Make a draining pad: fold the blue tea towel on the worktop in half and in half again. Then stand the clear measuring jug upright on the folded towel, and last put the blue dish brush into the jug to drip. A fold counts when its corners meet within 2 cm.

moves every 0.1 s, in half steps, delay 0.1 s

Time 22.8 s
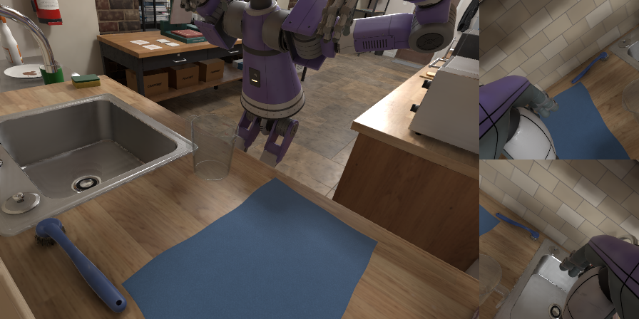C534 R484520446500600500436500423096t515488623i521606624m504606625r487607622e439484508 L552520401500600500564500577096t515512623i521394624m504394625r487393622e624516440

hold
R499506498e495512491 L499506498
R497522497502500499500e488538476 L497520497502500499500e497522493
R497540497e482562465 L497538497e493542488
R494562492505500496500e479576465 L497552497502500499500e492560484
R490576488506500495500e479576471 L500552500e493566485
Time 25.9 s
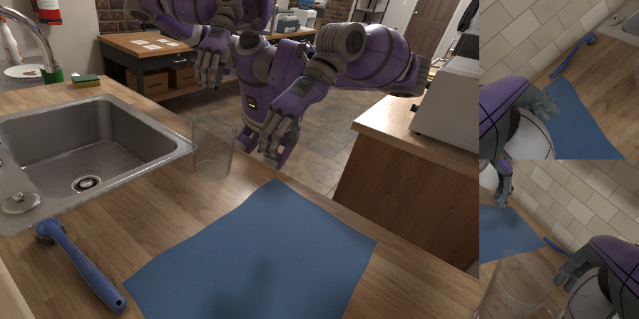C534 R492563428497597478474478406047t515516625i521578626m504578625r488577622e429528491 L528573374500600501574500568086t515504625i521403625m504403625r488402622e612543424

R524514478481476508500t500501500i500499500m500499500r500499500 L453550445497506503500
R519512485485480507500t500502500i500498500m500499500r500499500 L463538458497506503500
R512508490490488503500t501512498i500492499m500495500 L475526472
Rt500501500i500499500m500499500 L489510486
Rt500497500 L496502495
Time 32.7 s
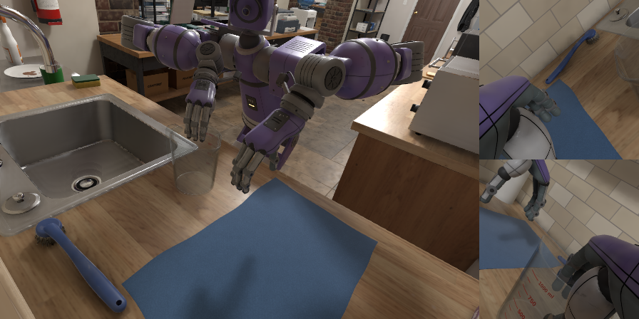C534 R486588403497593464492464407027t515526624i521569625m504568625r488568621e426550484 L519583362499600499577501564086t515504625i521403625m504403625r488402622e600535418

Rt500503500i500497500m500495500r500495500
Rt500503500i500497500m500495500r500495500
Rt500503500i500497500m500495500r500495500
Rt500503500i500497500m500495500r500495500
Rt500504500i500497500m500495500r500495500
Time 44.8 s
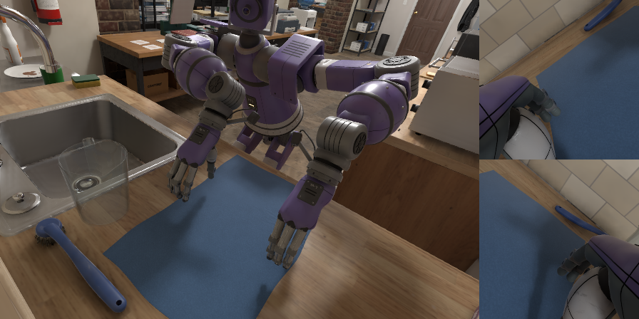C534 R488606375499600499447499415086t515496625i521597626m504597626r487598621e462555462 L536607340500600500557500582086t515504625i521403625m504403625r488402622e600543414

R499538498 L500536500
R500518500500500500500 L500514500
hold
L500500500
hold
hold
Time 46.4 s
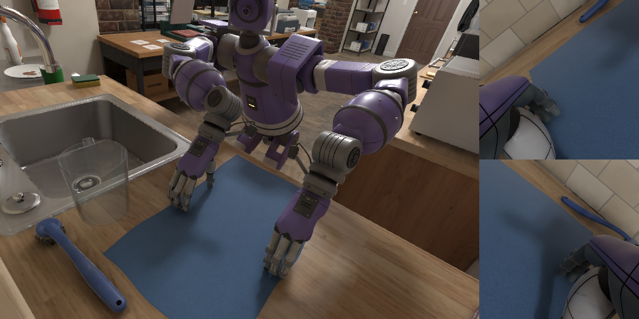C534 R488613375500600499447499415086t515496625i521597626m504597625r487598621e462561461 L536613339500600499558501582086t515504625i521403625m504403625r488402622e599545412

R500514500t500502500i500499500m500499500r500496500 L500514500
Rt500508501i500496500m500497500r500495500 Lt500499500
R500512500t501514502i500493501m500495500
Rt501513502r500497500 L503514500
Rt501509501i500497500 Lt501498500
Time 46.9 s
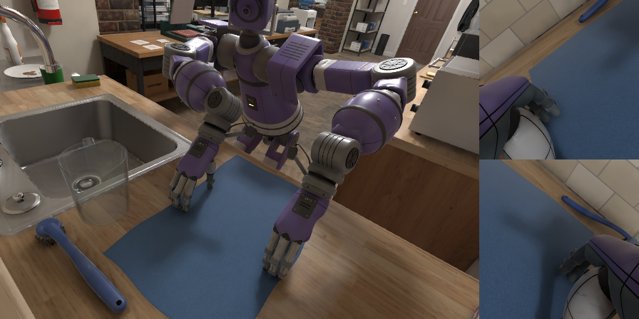C534 R488614375500600499447499415083t515497625i521595626m504596625r487593621e462562461 L535613339500600498558501582087t514505624i521403625m504403625r488402622e598545412

Rt500505500i499500500m500499500
Rt500503500i500501500r500499500
Rt500502500i500501500r500498500
Rt501501500 L502514499502500499500m501501501
Ri500502499 Lt502498501
R499510498t500501500
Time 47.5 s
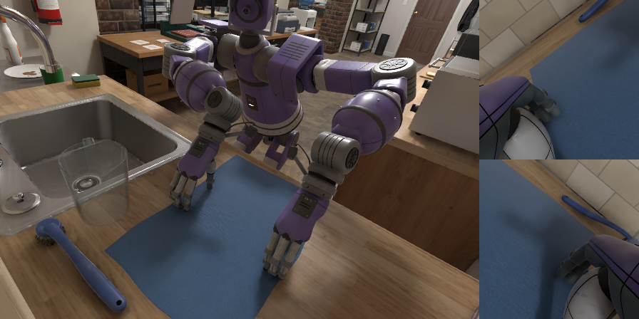C534 R488614375500600499447499415079t515499625i521593626m504594625r487590621e462562461 L535614339500600498558501582087t515505624i521403625m504403625r488402622e598545412

Ri500501500 L503514500503500500500
Rr500499500 Lt501497501
hold
R499510498502500499500 L501516502t501496500
hold
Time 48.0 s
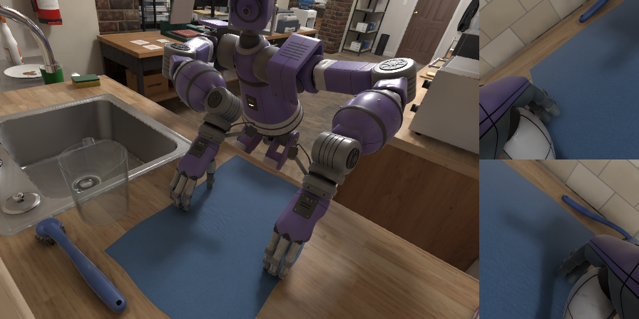C534 R488614375500600499447499415080t515498624i521594626m504594625r487589621e462562461 L535613339500600499558501582087t515505624i521403625m504403625r488402622e598545412

hold
Rt501508501i500496500m500497501 Lt500494500i500505500m500505500r500505500
Rt501522500i500488500m500493500 Lt500492501
R499512498t502537498i499480500m500489500 Lt500492501i500505500m500505500r500505500
Rt502541494i499479499m500487499r500498500 Lt500492501i500505500m500506501r500505500
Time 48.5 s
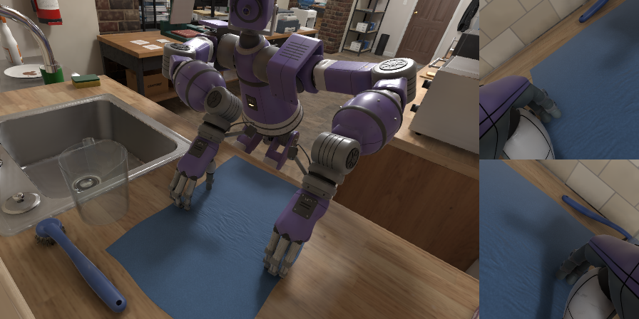C534 R488613375500600500447500415068t515506625i521587626m504590625r487589621e462562461 L535614340499600498558502582082t514502624i521408625m504404625r488407622e598545412

Rt503537491i500480497m500486499r500493500 L502514499i500505500r500505500
R500512497t503528488i500477494m500480497r500488500 Li500505500m500505500r500505500
Rt502516492i500479494m500482497r500484500 Lt501494500i500505500m500505500r500505500
Rt501509496i499484496m500486498r500483500 L504516502i500505500m500505500r500505500
R500508500t501509497i499485496m500491499r500486500 Lt501494500i500505500m500505500r500505500
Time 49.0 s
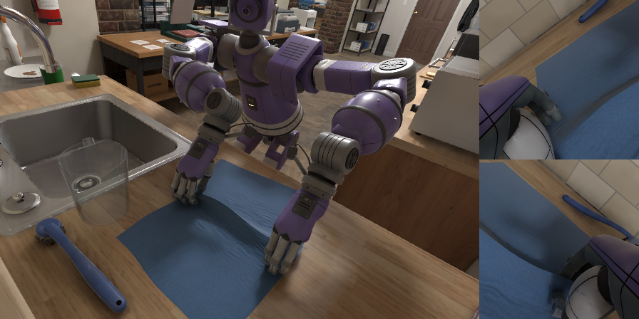C534 R488614375500600499447499415000t518549616i521563623m504564622r487574621e462562461 L535613339500600499558501582072t514499624i521414625m504409625r488414621e598545412

R500510500t501510496i499484495m500493499r500491500 Lt501493500i500505500m500505500r500505500
R500512500t501513494i500483494m500492498r500493500 Lt501492500i500505500m500505500r500505500
Ri500482494m500492498 Li500505500m500505500r500505500
Rt501514494i500481494m500492498r500497500 Lt501492500i500505500m500505500r500505500
R500514500t501515493m501491497r500497500 Lt501492501i500505500m500505501r500505500
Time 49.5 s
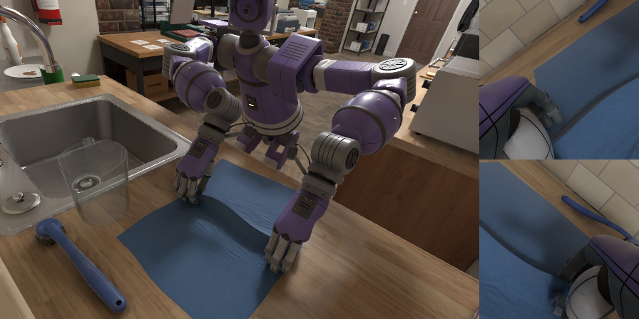C534 R488614375500600499447499415000t518548617i521562624m504560624r487560621e462562461 L535613339499600499558502582063t514494624i521418625m504415625r488422622e598545412

R500514500503500500500t501516492i499480493m501491497 Lt501492501i500505500m500505501r500505500
R502514499t501517491m501490496r500497500 Li500505500m500505500r500505500
R504512499t501518491i498479492 Li500505500m500505500r500505500
R504512499m500490496r500498500 Li500505500m500505500r500505500
Rt501519491 L504516499i500505500m500505500r500505500
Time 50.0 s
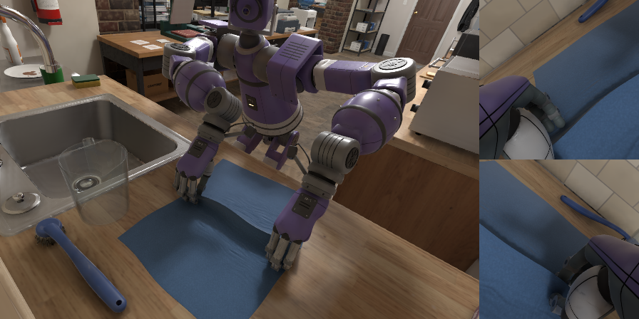C534 R488614375499600499447499415000t519547618i523561625m505558624r487556622e462562461 L535613340500600499558501582054t514491624i521425625m504421625r488430622e598545412

Lt501494500i500505500m500505500r500505500
Ri496479491r500499500 Lt501494500i500505500m500505500r500505500
Rt500520490i496478491m500490496r500498500 Lt500494500i500505500m500505500r500505500
Lt500493500i500505500m500505500r500505500
R500512500i498477491 Li500505500m500505500r500505500
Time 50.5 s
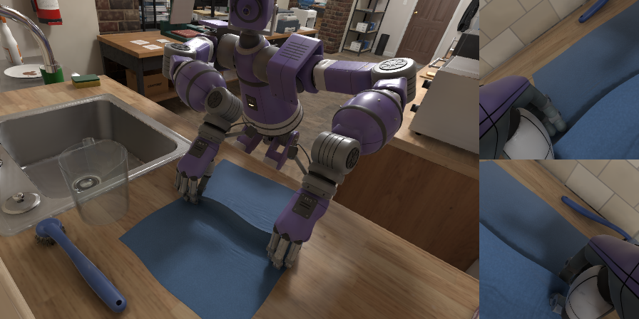C534 R488614375500600499447499415000t518548619i522562625m504558625r487554622e462562461 L535613339499600499558501582045t515489624i521431625m504427625r488438622e598545412

Rt501520489i498476490m501489495 Lt500493500i500505500m500505500r500505500
Lt501493500i500505500m500505500r500505500
Rr500499500 L503516500t501492500i500505500m500505500r500505500
Rt501521489 Lt501492500i500505500m500505500r500505500
Lt501492500i500505500m500505500r500505500
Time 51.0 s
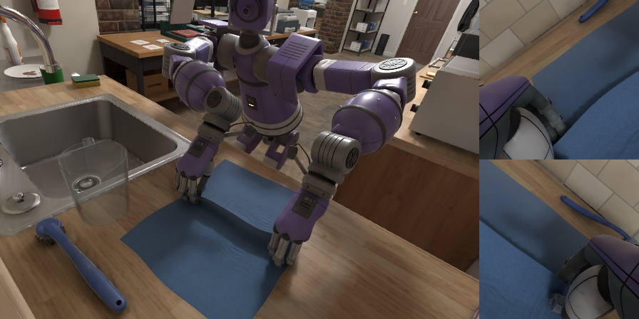C534 R488613375500600499447499415000t519548619i523561626m504557625r487554622e462562461 L535613340500600499558501582033t514484625i521437625m504434625r488446622e598545412

Lt501492500i500505500m499505500r500505500
Rr501499499 Lt501491500i500506500m499505500r500505500
L504516499t501491500i500506500m500505500
R503512497 Lt501490500i500506500m500506500
Rr500499500 Lt501490499i500507499m500506499
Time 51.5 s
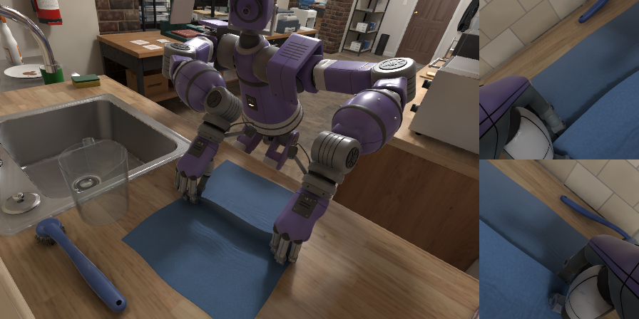C534 R488613375500600499447499415000t519548619i523562626m504557625r488553622e462562461 L535613340500600499558501582018t514476625i521445626m504442626r488453622e598545412

Lt501490499i500507498m500506499
Lt501496500m500505500
L502514499t501497499m500504500
Li500501500m500505500
Lt501490498i500499500m500502499
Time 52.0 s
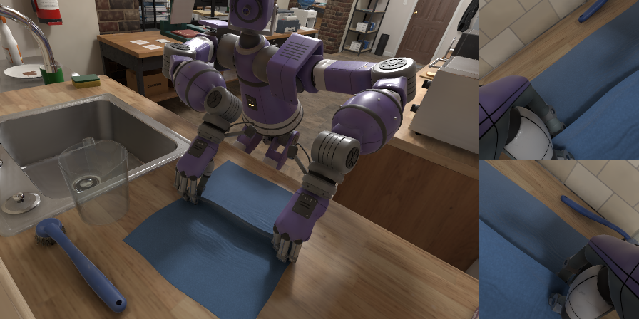C534 R488613375500600499447499415000t519548619i523562626m504557625r488553622e462562461 L535613340500600499558501582006t514472625i521453624m504449626r488453622e598545412

Lt503476493i499506497m501505497
L504516499t504464486i498514493m501508495
Lt505461481i498518490m501508495
Lt505461481i498519490m501508495
Ri496476490 Lm501509495
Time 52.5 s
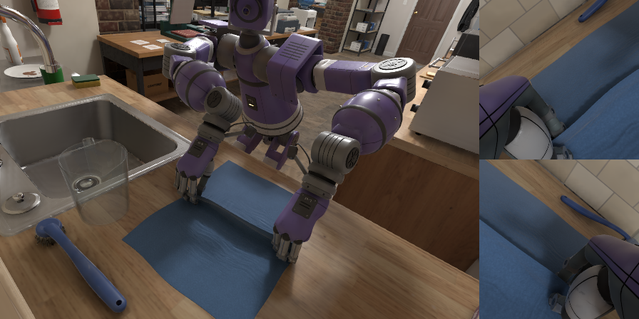C534 R488613375500600499447499415000t519548619i523562626m504557625r488553622e462562461 L535613340500600499558501582001t514467624i521452624m505452624r487452623e598545412

Li498520490
Lt505461481
R498512501t502521488i500475490r500499500
hold
Rm501489495
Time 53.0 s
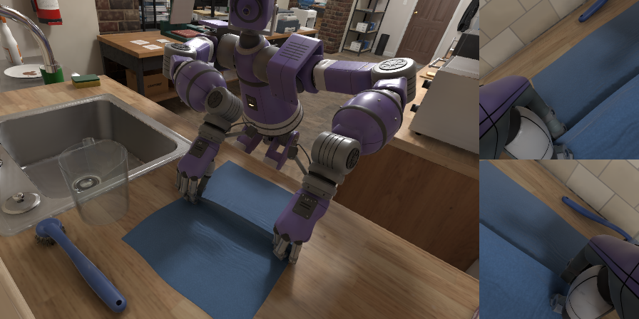C534 R488613375500600499447499415000t517548619i519562626m504557625r488553622e462562461 L535613339500600499558501582001t515467624i521452625m508451624r487451623e598545412

hold
L503514500
R500510500i500474490 L503512500
R500508500 L503510500
R498504501t502522488m500489495r500499500 L503506500
R498502501t502523487i501474489 L503504500
R498498501m500489494r500499500 L500498500
R498486501 L500488500
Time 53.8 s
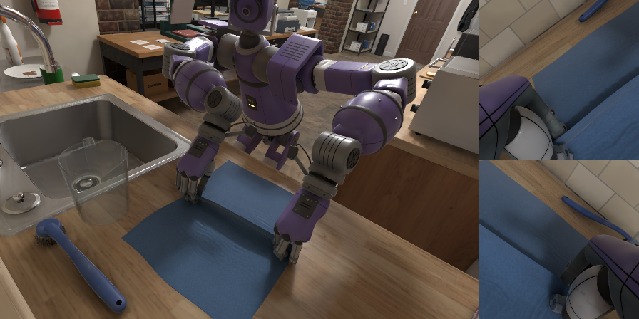C534 R488613375500600500447500415000t518548620i520561626m505556626r488551622e462561461 L535613339500600499558501582000t515467624i521452625m508451624r487451623e598545412

R498468501m500488494r500499500 L498468501
R497454503i499474489 L498454504
R498454504 L498454504
R498462501t501524487 L498462501
R498480501 L499480498
